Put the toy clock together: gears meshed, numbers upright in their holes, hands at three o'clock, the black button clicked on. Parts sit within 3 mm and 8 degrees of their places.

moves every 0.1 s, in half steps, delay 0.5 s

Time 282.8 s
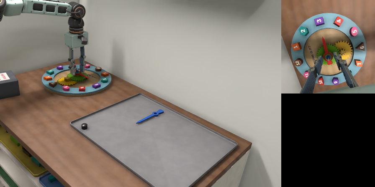C528 R434642578500600502436501423045e370562517

hold
hold
B500498500
B499492500
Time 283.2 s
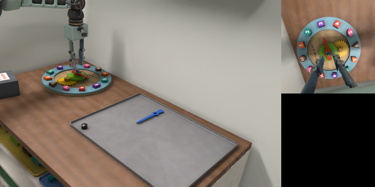C528 R434635578500600502436501423035e370559516

B498485500
R502500499 B498478500
B498473500
B497469500
B497469500
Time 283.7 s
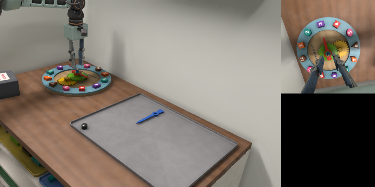C528 R434635577500600501436501423035e370559516

B497471500
B498475500
B498481500
B499488500
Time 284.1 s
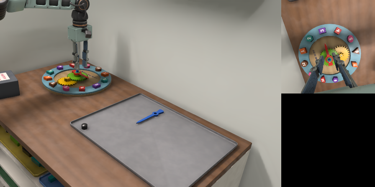C528 R440635571500600501436501423035e377559510

hold
hold
hold
hold
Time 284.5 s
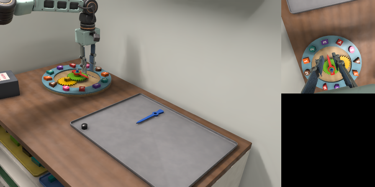C528 R450635562499600502436501423035e386559501

hold
hold
R513492490502492499500
R531484477503482496500
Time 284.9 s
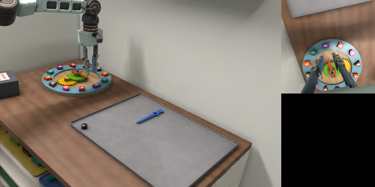C528 R452635560499600502436501423035e389559499

R555484461504470494500
R571494449505458491500
R584502438506452490500
R586506435506450488500
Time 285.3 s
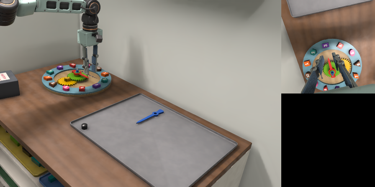C528 R452635560500600502437501423035e389559499

R588510434505448487500e533492480
R588514434502448486500
R589516436502448486500
R589516436501450484500
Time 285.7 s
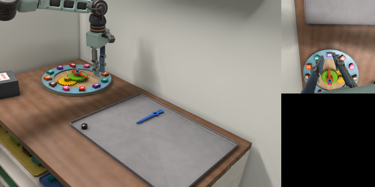C528 R466633551504600506459507409035e391554497

R590518433500450482500
R588520434500448482500
R588522434500450482500e556518456
R587524437500452482500e554530455
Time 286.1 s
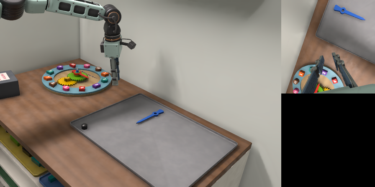C528 R488636535511599513503513401035e402552490

R581526442498454481500e552530451
R576528444498458481500e549532450
R557526457499468485500
R538524473499480489500
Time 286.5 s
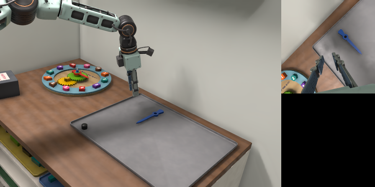C528 R505640522517597518537511408035e411553483

R519514489499490494500
hold
R500500500500500500500
hold
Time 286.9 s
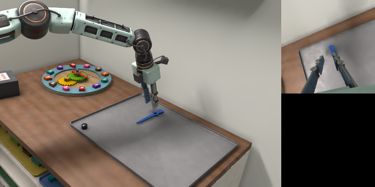C528 R523646509522595524566503425035e423560472

R500500500
hold
hold
R498500501
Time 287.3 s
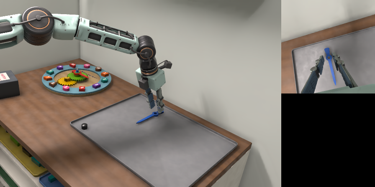C528 R526648507524594525571501430035e427563468

hold
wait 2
R502508499
R502516499
R502522499
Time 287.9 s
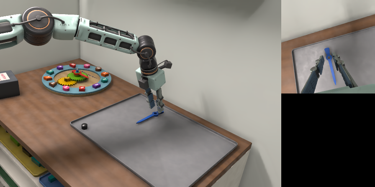C528 R526648507524594525571501430035e426563468

R503522501
R500516500
R500508500
hold
hold
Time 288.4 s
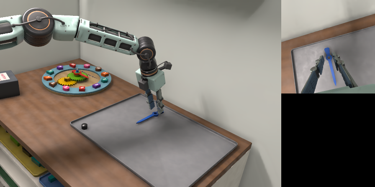C528 R526650507523594525571501430035e427565468

hold
R500500500498500501465
hold
R499502498500500500500
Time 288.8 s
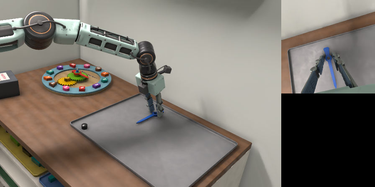C528 R526653507524594525571501430035e427567468

hold
R500500500
hold
hold
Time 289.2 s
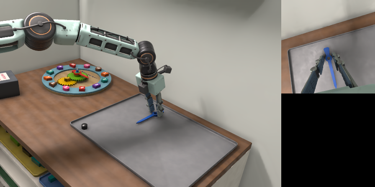C528 R526653507523594524571500430028e428568467

hold
hold
R496484497500506500500
R490470494500516500500
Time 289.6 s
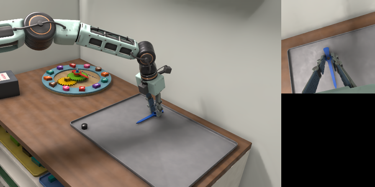C528 R526653507523594524571501430025e427567467

R478468486500532500500
R467478476498548501500
R460484470498556501500e437456559
R458488467498560501500
R458492467498564501500
R458496467498564501500
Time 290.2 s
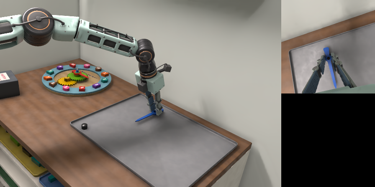C528 R526650506525594524567501426025e425563470

R458498467498564501500
R458498467498564501500
R458502467498564501500e459520535
R459504469498562501500e466528531
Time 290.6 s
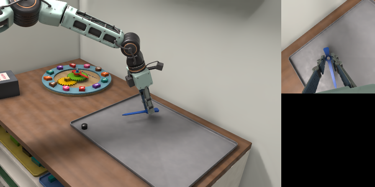C528 R517646500532594512532501405025e413552481

R461506470498558501500e474530525
R464508471498554501500
R472514478500542500500
R482516484500530500500
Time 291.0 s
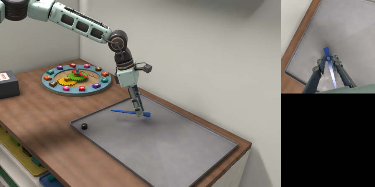C528 R508645493533594496484501401025e402551490

R489510492500516500500
hold
hold
hold
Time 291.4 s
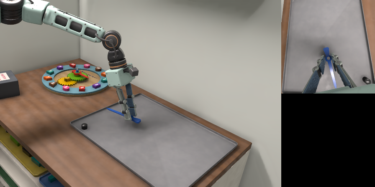C528 R500647486528594481443501418025e396557495

R500514500
R499526498498500501500
R499524498
R500514500
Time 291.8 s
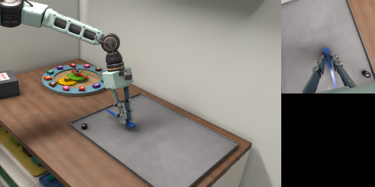C528 R497649483525594478432501427025e395559496

R500506500
hold
hold
R500502500500500500510
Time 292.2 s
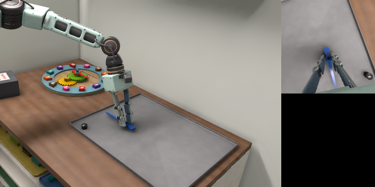C528 R497652483525594477432500427025e395561496

R500502500500500500508
hold
hold
hold
hold
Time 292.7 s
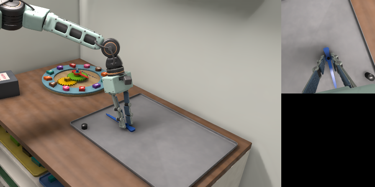C528 R497653483525594477432500427025e396561496

R502486499501494502500
R502474499500488504500
R500476500496474511500
R499488503494458516500e514482487
R500494500493446519500e517484485
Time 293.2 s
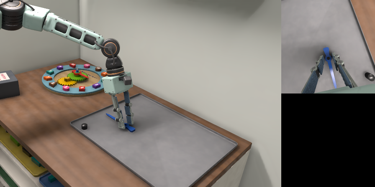C528 R497654483525594477432500427033e395562496

R502494499495442518500
R500494500496442520500
R500496500496442520500
R499496498497440517500
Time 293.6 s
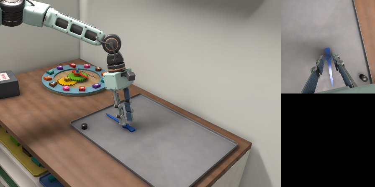C528 R497649483523595479444495417033e396558495

R499496498499440516500e519484480
R500498500499440516500
R503498501501440515500
R500498500502440513500
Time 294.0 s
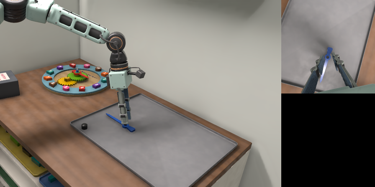C528 R497648483517597484486486402033e401553491

R499498498502440513500
R500498500502440513500
R502498499503440512500
R500498500505440511500e520494477
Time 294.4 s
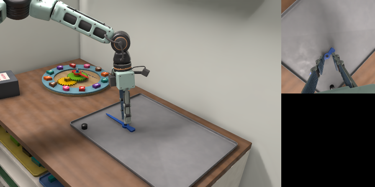C528 R497648483511599489533486407033e406549486

R500500500504438509500
R500502500504438509500
R502500499506440508500
R499498498508440507500
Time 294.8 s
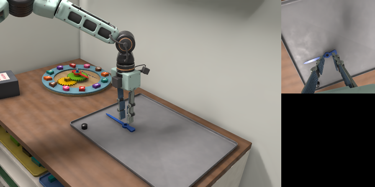C528 R497647483506600494573492432033e411546480

R500500500510438506500
R502500499509438505500
R502500499509440505500e517504479
R500500500511440504500
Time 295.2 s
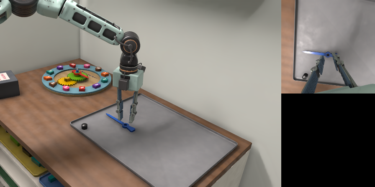C528 R497647483500600499596500473033e415544475

R500502500512440503500
R502502499512442503500
R500504500512448501500
R498506501509460500500
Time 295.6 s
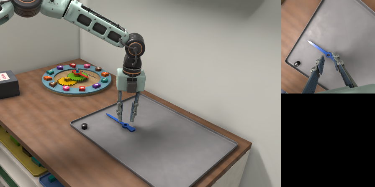C528 R497647483495600505598504519033e420543468

R500504500507472501500
R500502500504484500500
R500502500
hold
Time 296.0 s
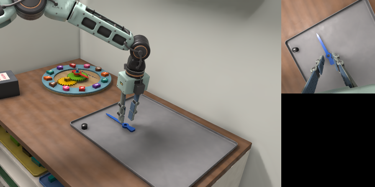C528 R497647483489599510580503560033e424544463

hold
hold
hold
R500508500
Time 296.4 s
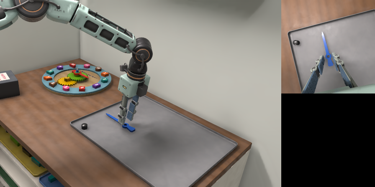C528 R497648483487598512567500574033e426545460

R500516500498502501500
R500522500
R500522500
R500514500
R500508500
hold
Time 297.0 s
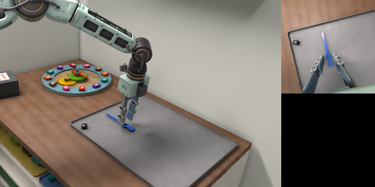C528 R497649483487598512568500574033e426546460

hold
R500500500500500500467
hold
hold
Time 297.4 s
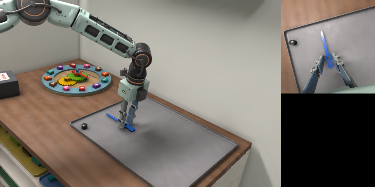C528 R497653483487598511568500573033e427548460

hold
hold
hold
hold
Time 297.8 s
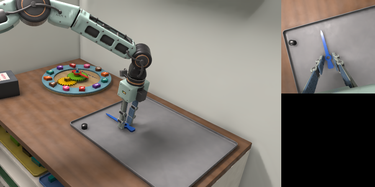C528 R497654483487598512568500573033e427548460

hold
R497482504e492490506
R492464511500504500500e485478511
R480460532501516502500
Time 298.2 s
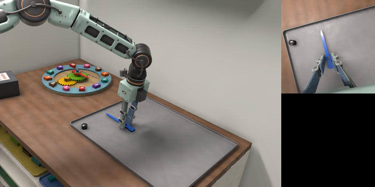C528 R497654483487598511568500573025e427548460

R466466554502526504500
R457470569502530504500
R451472574502534504500
R449476575502536504500
